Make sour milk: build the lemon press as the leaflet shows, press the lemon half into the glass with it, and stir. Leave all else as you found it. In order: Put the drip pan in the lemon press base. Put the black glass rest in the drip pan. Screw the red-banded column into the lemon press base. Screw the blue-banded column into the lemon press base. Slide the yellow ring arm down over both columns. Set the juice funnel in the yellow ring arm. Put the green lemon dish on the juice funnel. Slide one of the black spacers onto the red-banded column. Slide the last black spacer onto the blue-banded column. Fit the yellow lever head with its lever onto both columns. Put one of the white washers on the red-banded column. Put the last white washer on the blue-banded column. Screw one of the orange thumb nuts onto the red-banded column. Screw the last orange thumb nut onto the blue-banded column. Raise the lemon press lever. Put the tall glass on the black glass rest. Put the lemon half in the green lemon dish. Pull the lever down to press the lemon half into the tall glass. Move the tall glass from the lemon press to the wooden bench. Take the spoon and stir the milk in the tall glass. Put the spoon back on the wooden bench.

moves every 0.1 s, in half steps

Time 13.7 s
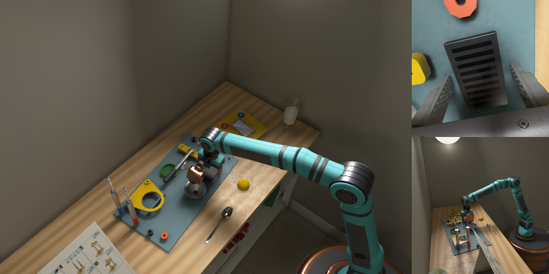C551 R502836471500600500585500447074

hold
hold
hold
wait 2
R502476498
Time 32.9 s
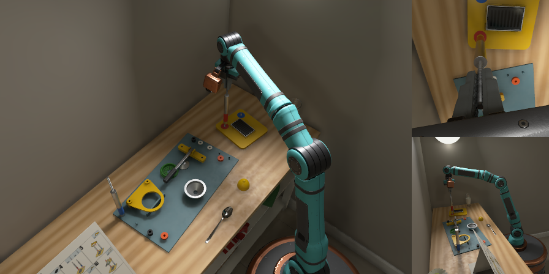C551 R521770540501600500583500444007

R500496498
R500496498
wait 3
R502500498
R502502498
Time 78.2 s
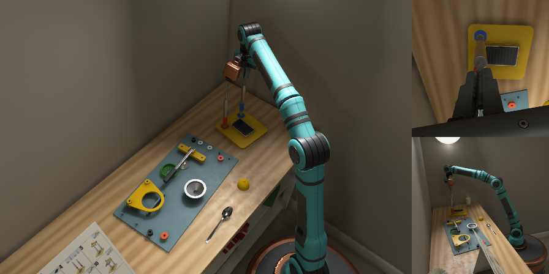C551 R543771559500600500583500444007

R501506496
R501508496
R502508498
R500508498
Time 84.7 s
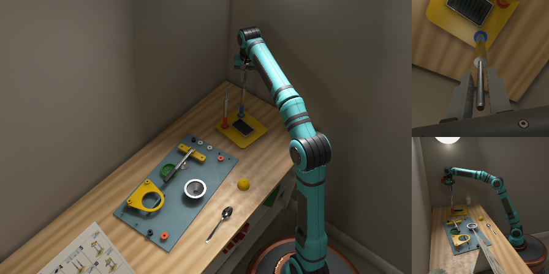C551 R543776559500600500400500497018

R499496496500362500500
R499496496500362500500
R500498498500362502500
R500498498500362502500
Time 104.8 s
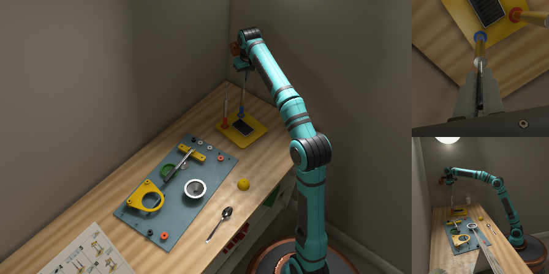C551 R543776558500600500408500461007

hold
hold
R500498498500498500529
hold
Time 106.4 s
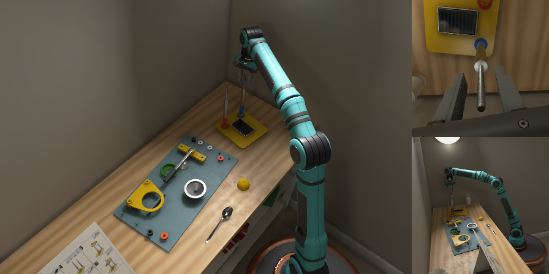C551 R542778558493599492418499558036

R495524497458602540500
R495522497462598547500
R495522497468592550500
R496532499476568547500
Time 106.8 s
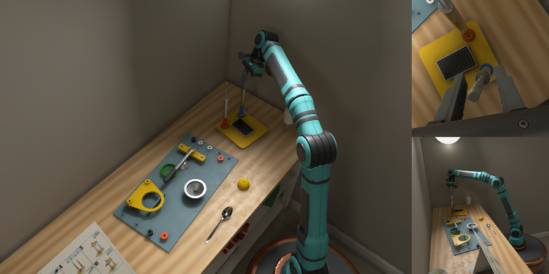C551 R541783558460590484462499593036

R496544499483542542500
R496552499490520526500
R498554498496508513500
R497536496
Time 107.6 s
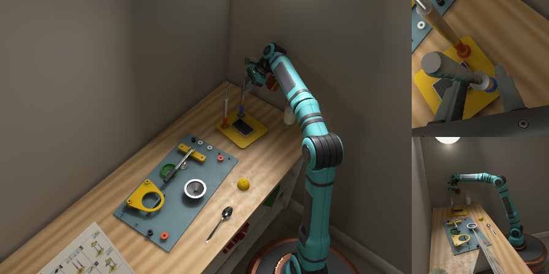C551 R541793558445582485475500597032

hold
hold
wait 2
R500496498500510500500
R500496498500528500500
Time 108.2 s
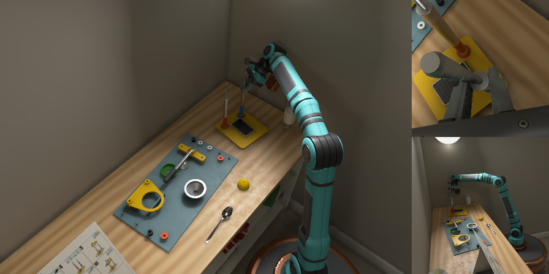C551 R541793558444582486476500597021

R500496498500546500500
R500498500500554500500
R500498500500558500500
R500498500500558500500
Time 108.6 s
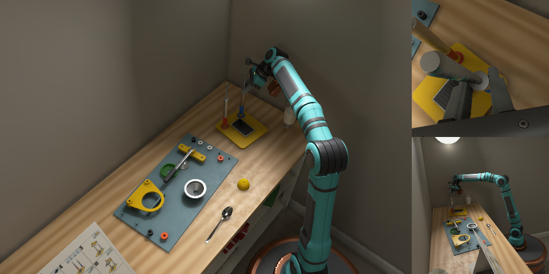C551 R541793559442582501502500600021

R500496500500558500500
R500496500500558500500
R500496500500550500500
R500498498500494500500
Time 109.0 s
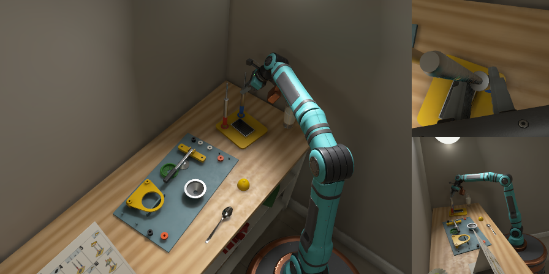C551 R541793559446582519533500594022

hold
hold
hold
hold
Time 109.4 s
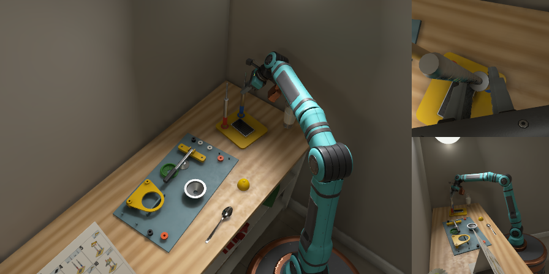C551 R541793559444582514524500597021

R500498498502498500515
hold
hold
R499496496
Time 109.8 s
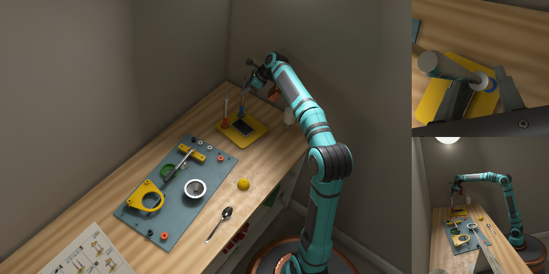C551 R541793559444582514523500597036

R501494496500500500500
R511478494
R525458492500500500526
R540436487
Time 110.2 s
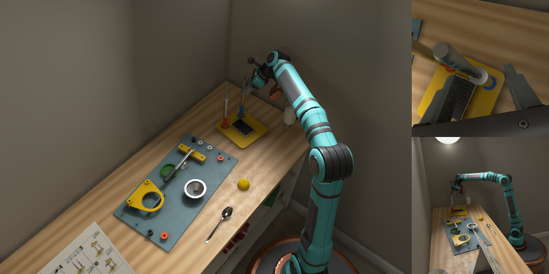C551 R543789558444582514523500597062

R549422479502496498500
R549422465503490493500
R539428445504482489500
R507454413505474485500
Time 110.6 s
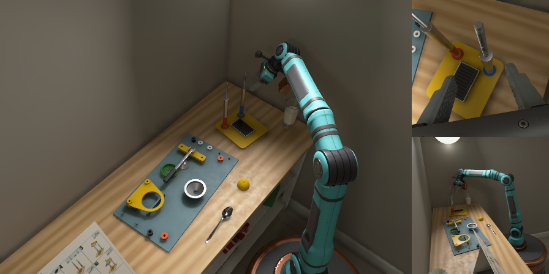C551 R551777552446584511517497598062

R472480387503470483500
R437508371501468484500
R418524368500468486500
R404534370500470488500
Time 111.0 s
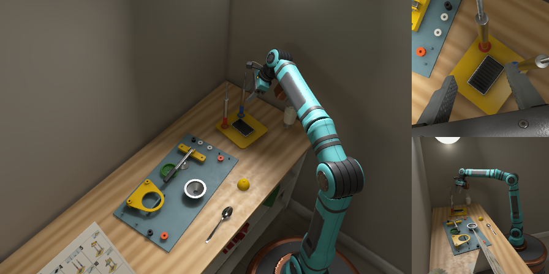C551 R541778532453588504499495600062

R397536376500470488500
R392538379502472489500
R388536383502472489500
R385536386502474489500
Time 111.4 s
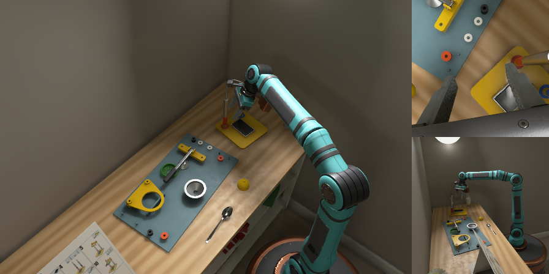C551 R523785512459591498482495598062

R383534388502474489500
R382534391503474491500
R380532393505474491500
R378530395505474491500
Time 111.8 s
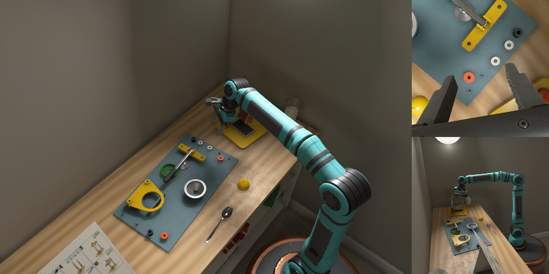C551 R504791494465594494467494594062

R377528398506474489500
R375528400506474489500
R373526402508474490500
R371526403508474490500
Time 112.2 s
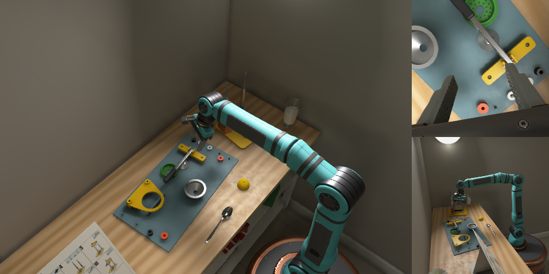C551 R483796477473596493453493588062

R372524405508474488500
R372524406508474488500
R371526409508474486500
R371524409510474486500
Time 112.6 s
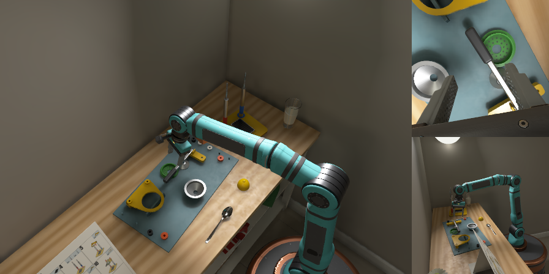C551 R461801462481598495440493580062

R369526411510474486500
R369532413510472486500
R372538417509472484500
R381550423507470483500
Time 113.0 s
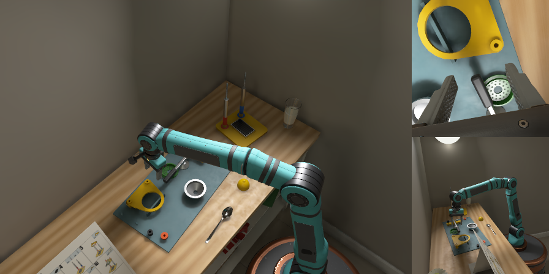C551 R439807447491600499427495569062

R395562433507470483500
R425566452504474487500
R456562469503480491500
R483542485499488496500
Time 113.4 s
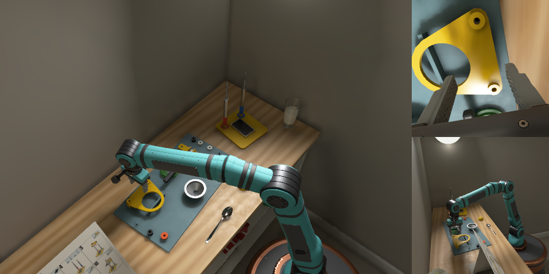C551 R427818439500600501418499557062

hold
hold
R502498500
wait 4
R504496501
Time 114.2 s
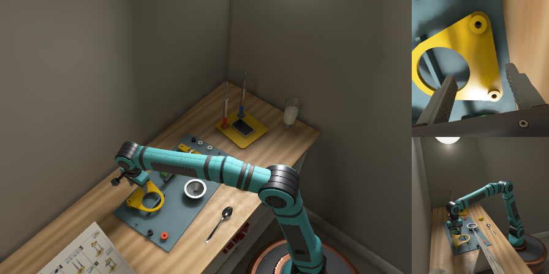C551 R426820439500600500417500556062

hold
hold
R504496499
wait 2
R500514502
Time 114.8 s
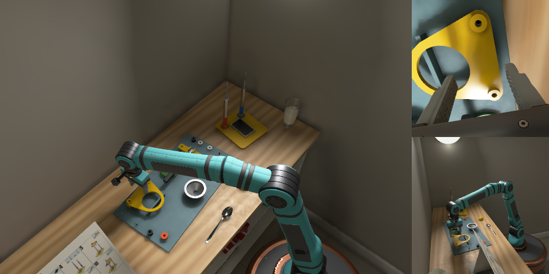C551 R427820439500600500417500556062

R498532502
R499548504
R498550502
R500544502
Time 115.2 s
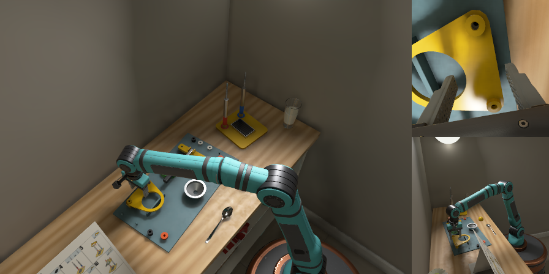C551 R426827440500600500417500556062

R502534500
R504520499
hold
hold
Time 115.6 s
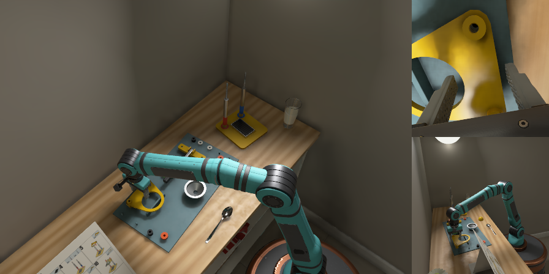C551 R426831440500600500417500556062

hold
R502496500500500500470
hold
hold
hold
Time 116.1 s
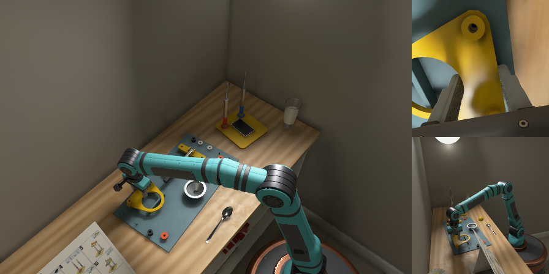C551 R426831440500600500417500556045

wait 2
R502476500
R504452499
R511432506500502500500
R527424514
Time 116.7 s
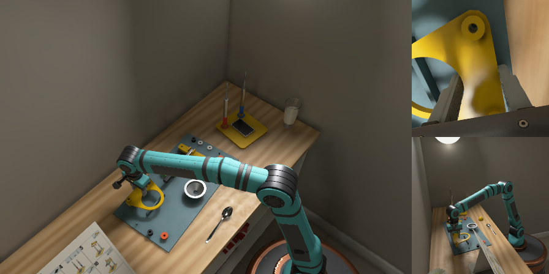C551 R426826440500600500417500556045

R555422535502504500500
R583418555504506499500
R606416573504508499500
R618418581504508497500
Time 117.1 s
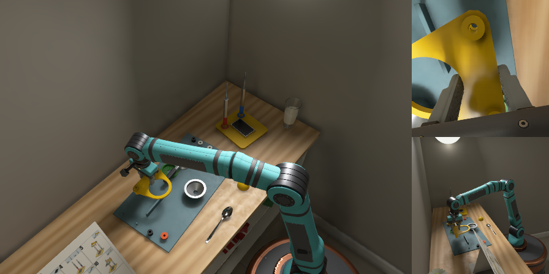C551 R437813448500600502419499559045

R621418587504506497500
R621418589506506497500
R621420591506506497500
R622420593506506497500
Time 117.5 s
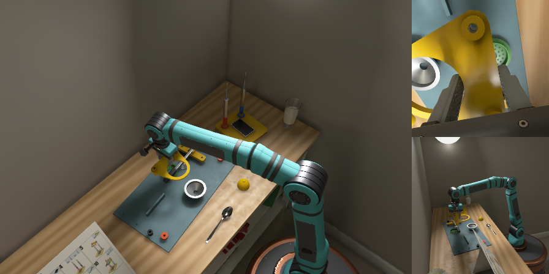C551 R457800463501600504421498562045

R620422595504506497500
R618422597504506499500
R618422597504506499500
R617422600502506500500
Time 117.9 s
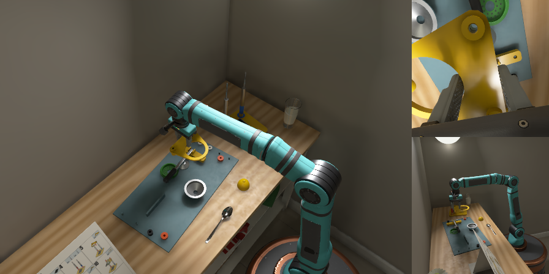C551 R476787479502600506423498564045

R617424600502506500500
R613424602502506500500
R613424604500506500500
R612424606500508500500
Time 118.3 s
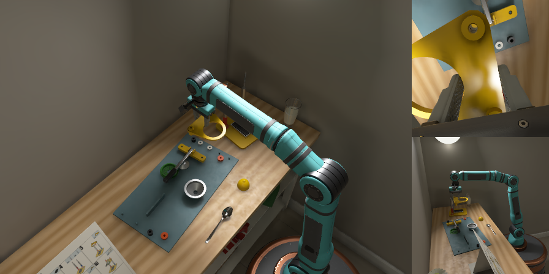C551 R495775496502600506426497567045

R610426609498508500500
R608426609498508500500
R605428612498508500500
R603432614496508501500
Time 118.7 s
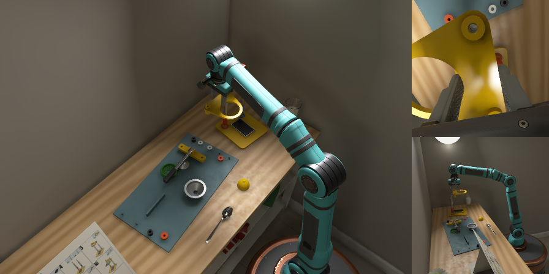C551 R513763514501600504429498570045

R597436615494508501500
R588444611494508501500
R571464593496510501500
R551482570496508501500
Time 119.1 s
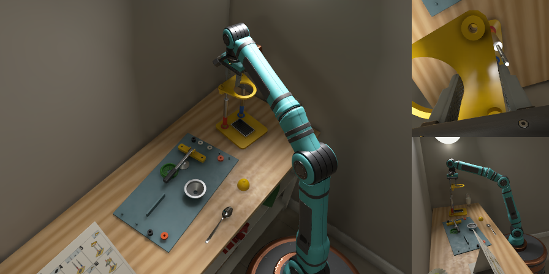C551 R527754533500600501432499574045

R529494540498506500500
hold
R505498503
hold
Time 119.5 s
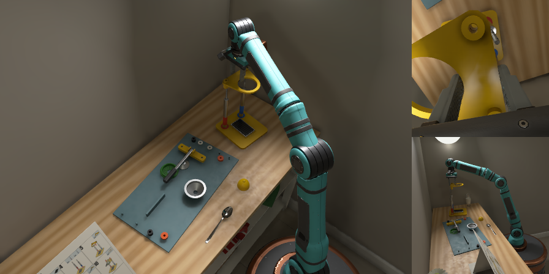C551 R531754538500600500434500575045

hold
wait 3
R499498496
hold
hold
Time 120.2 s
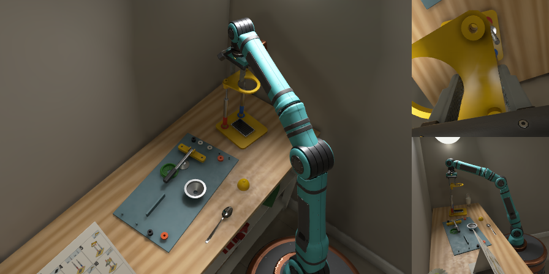C551 R531754538500600500434500575045

R499496496
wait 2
R502496500
R503498504
R503498508
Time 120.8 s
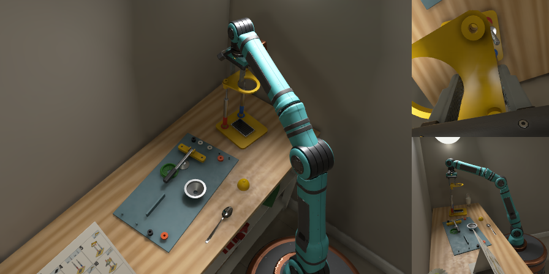C551 R531754538500600500434500575045

R504498510
R504498511
R504498511
R504498511
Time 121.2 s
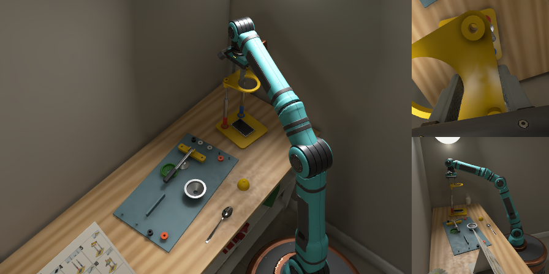C551 R531754540500600500434500575045

R502500512
R502500510
R502500510
R504498510
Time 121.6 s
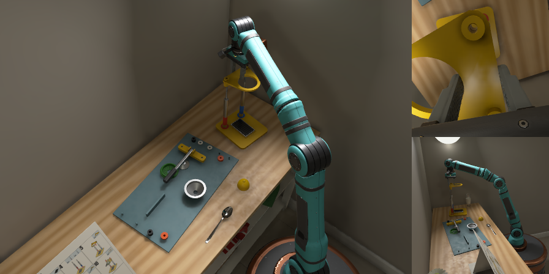C551 R532755543500600500434500575045

R504498510
R504498511
R504498511
R504498511500502500500
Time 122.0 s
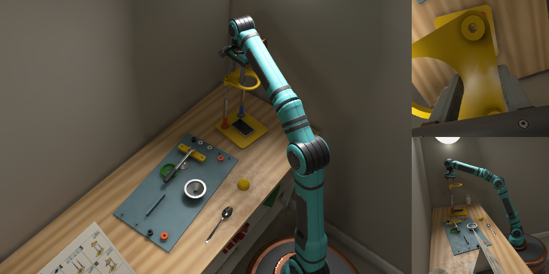C551 R532755545500600500434500575045

R504498510
R504500510
R504500511
R504500510
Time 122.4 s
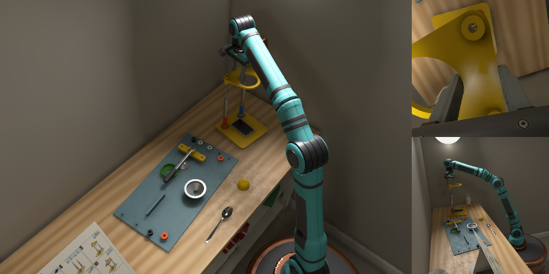C551 R533755547500600500435500576045

R503504506
R502506500
R501508496
R501508496
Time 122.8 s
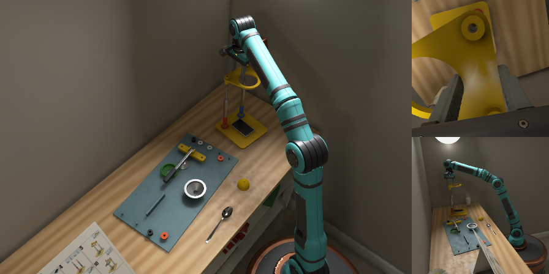C551 R533757548500600500435500576045

R500508498
R500508498
R500510498
hold
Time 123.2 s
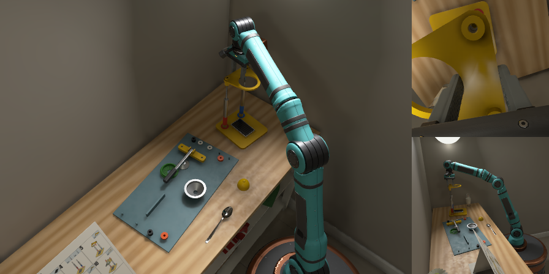C551 R533759548500600500435500576045

R502504498
hold
hold
hold
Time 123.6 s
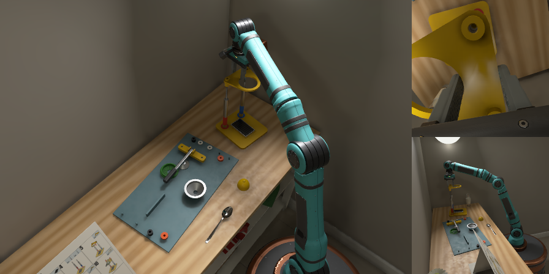C551 R533760548500600500435500576045

R499518496
R499542496
R499562496
R502570498
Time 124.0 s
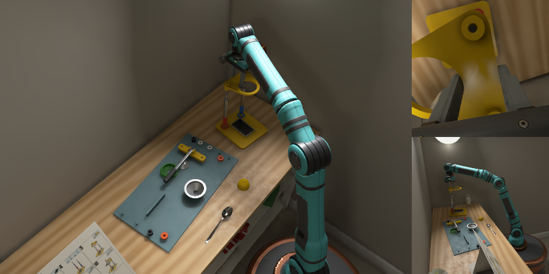C551 R533767548500600500435500576045

R502572498
R502570498
R500558498
R500544498
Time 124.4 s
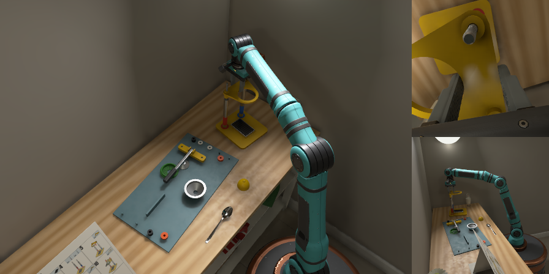C551 R533779548500600500435500576045

R500524498
R501508496500500500500
hold
hold
hold
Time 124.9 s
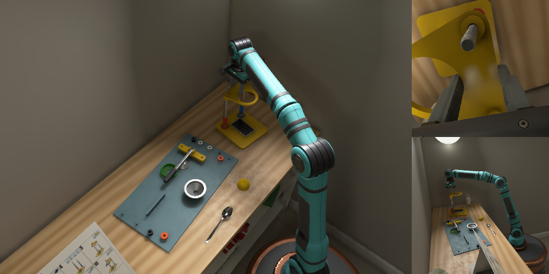C551 R533781548500600500435500576045

R500498498500500500513
hold
hold
hold
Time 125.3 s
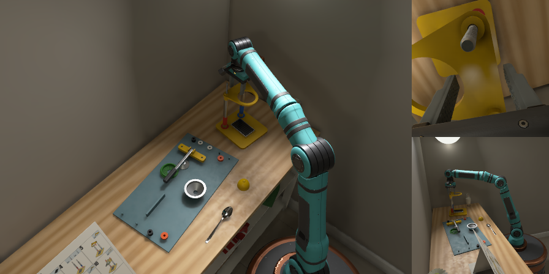C551 R533781548500600500435500576058

R502494498
R502476498
R502452498500500500540
R497424494500498500540
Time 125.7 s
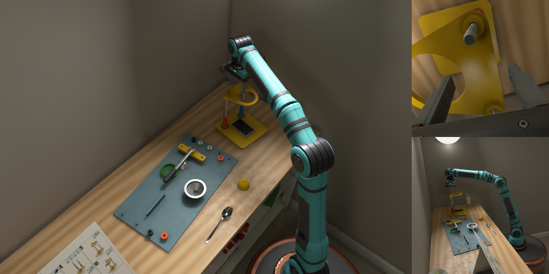C551 R533777548500600500435500576079

R494406487502496502540
R480396465504488501520
R465396439509478503500
R447418408513468502500
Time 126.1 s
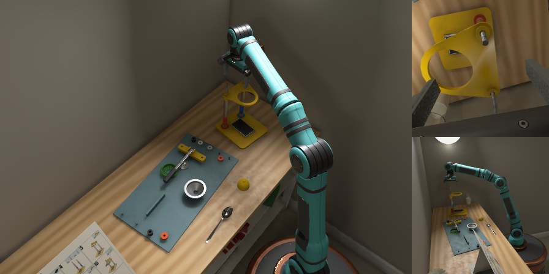C551 R529761542499600503429497570110

R435448381515464504500
R428484366517464503500
R427510360514464502500
R429532360510466500500
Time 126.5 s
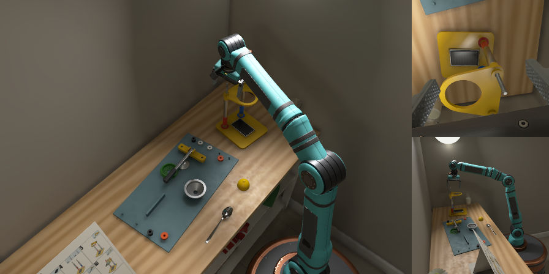C551 R517758520497599512416491553110

R433548361506468499500
R436558365504472497500
R440566366502472498500
R443572368500474498500
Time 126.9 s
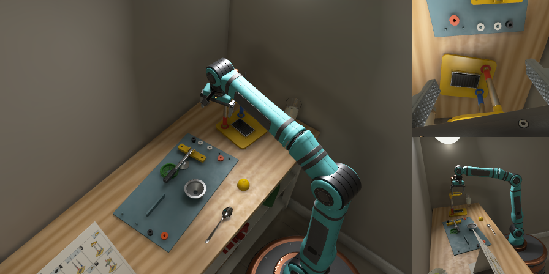C551 R507768498496599513408491538110

R445578368497474496500
R445582370495476497500
R447586371493476495500
R450590375491478495500
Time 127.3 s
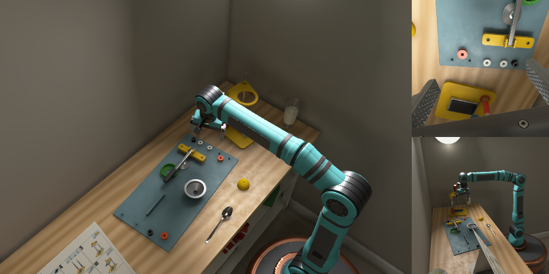C551 R497782476497599511403495524110

R452594376489478496500
R454598378489478496500
R455602382489480496500
R460604389489482498500
